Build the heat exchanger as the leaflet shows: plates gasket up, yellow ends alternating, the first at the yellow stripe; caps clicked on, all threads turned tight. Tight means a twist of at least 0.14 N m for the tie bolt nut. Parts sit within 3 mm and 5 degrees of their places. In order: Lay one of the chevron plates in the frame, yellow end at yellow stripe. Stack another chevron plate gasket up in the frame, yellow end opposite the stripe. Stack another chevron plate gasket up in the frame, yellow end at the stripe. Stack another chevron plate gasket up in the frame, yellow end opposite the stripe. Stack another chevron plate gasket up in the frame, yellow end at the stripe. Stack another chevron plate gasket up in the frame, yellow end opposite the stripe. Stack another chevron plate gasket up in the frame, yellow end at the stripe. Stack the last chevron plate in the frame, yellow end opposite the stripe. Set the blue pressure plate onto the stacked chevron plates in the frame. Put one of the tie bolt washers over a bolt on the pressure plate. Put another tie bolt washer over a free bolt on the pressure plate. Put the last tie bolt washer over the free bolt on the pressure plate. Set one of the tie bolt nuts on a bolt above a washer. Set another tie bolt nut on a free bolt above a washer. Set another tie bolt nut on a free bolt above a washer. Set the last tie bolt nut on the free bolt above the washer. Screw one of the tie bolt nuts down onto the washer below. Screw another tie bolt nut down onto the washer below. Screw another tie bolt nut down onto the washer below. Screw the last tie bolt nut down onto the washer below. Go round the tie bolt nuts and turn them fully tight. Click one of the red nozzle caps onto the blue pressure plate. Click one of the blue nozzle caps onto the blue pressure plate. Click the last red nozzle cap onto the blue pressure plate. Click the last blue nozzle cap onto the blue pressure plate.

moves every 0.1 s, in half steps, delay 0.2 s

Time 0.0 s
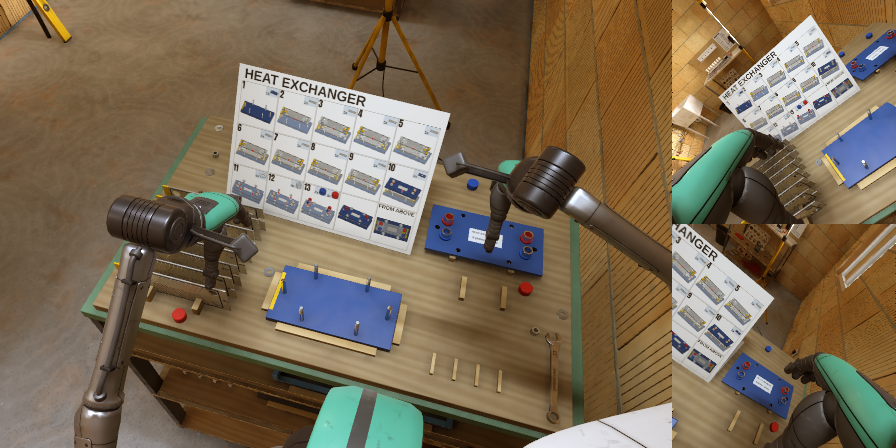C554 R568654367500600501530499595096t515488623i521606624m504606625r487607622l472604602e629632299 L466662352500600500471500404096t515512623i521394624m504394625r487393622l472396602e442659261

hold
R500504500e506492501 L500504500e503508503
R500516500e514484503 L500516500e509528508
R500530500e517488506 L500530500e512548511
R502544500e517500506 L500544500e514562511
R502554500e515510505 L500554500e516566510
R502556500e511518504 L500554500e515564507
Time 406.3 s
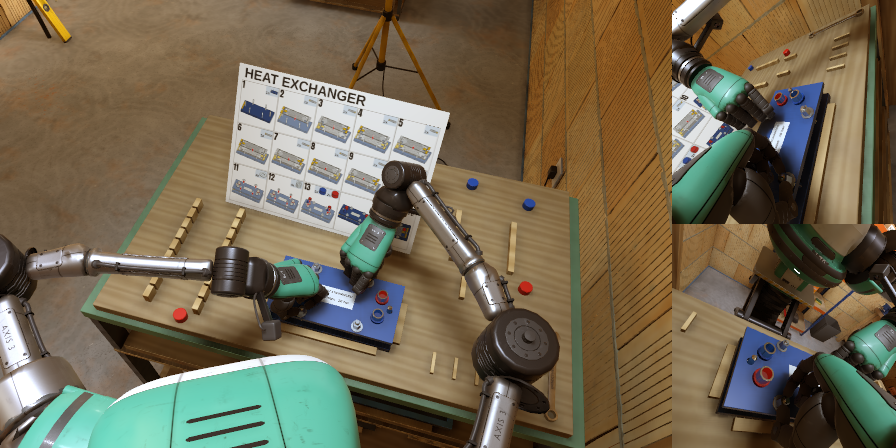C554 R524710369500600501441501419001t517536606i518560607m507543574r490540566l479539559e569667316 L493712351499600501411499455002t518465606i518440608m507457574r490460566l479461560e386659338

R502500498500524500500t502518488i502480487m500500497r500500497l501501498 L502500498500534500500m500500497r500500497
R502502500500520500500i503480487m500500497l500500498e516496491 L500500500500526500500i504520487m500500497l501499498
R502502502500514500500m500500497r500500497l500500498 L500500500500516500500t501481488m500500497r500500497l500500498
Rm500500497r500500497l500500498 Lm500500497r500500497l500500498
hold
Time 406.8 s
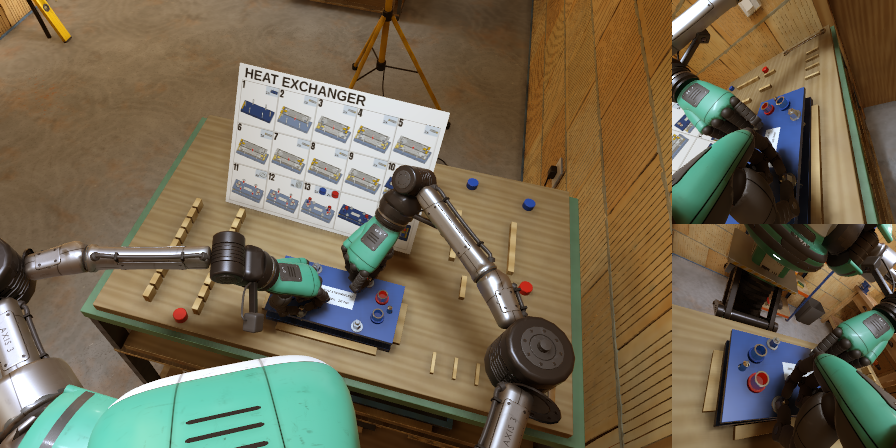C554 R524710369500600501426501433001t516536606i519560608m507543568r491540561l479540555e574667313 L493712351499600501402500479001t520465606i518441609m507457569r490460561l479460556e385660338

R500502502t505519488m500500497r499501498l500501498 Li505520486m500500497r500499497l500499498
hold
R500500500500500500500
Ri504480486m500501498r500501499l500501499 Lm500499498r500499499l500499498
hold
hold
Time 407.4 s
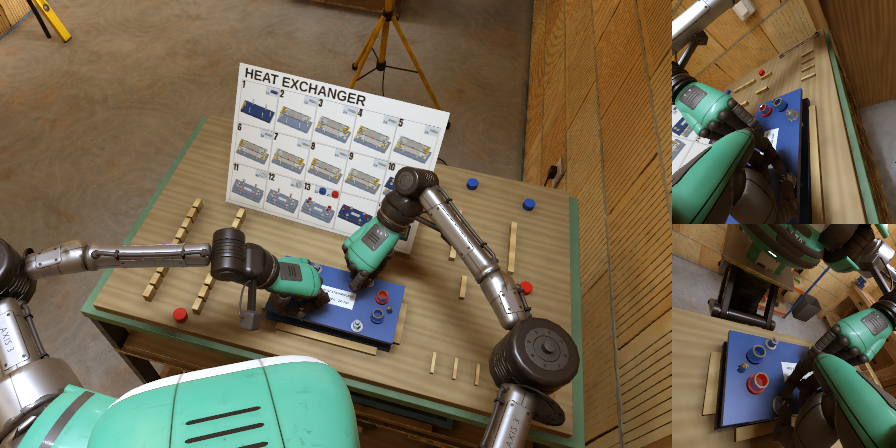C554 R524710369500600501425501434001t515536606i519559609m507543564r490541557l479541552e574667313 L493712351499600501402500481001t520465606i518441609m507457565r490459557l478459553e385660338

R500500500500500500500t506519488m500501500r500501499 Lm500499499r499499499
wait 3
Rt506518489i504481487 L500502500500502500500
R500500502500496500500t503509496i502490495 L500502500500504500500
R500502502500492500500t499500500i499500500 L500502500500506500500
R500502502500488500500t499499500i499501500 L500502500500508500500
R500502502500484502500t499498500i499502500 L500502500500508500500t499481488r500499500
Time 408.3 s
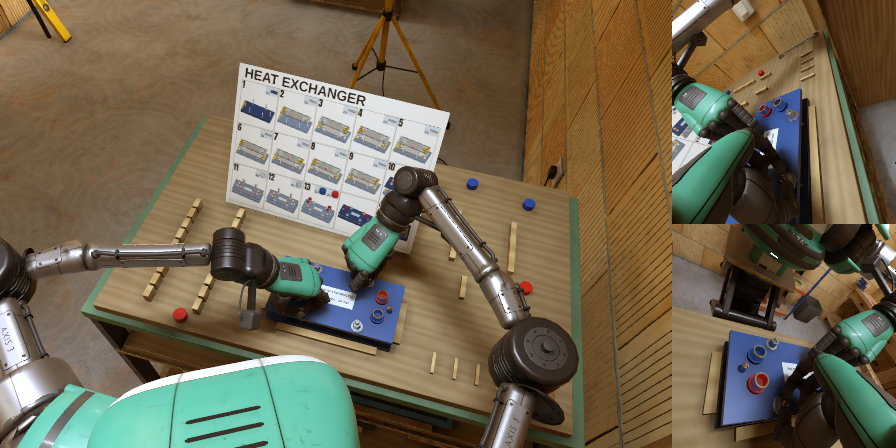C554 R524710369500600501427501431002t515536606i519559609m507545563r490542556l478542551e573667314 L493712351499600501402499482002t520465606i518441609m507455563r490458556l478458551e385660338

R500502502500484500500t500497500i500503500 L500502502500508500500
R500500500500488500500t500496500i500504500 L500502502500506500500
Rt501495501i499504500m500499505r500498503l500499503
Rt502496500i500503499m500498507r500498506
Rt502498500i500501499m500498508r500500505l501498506
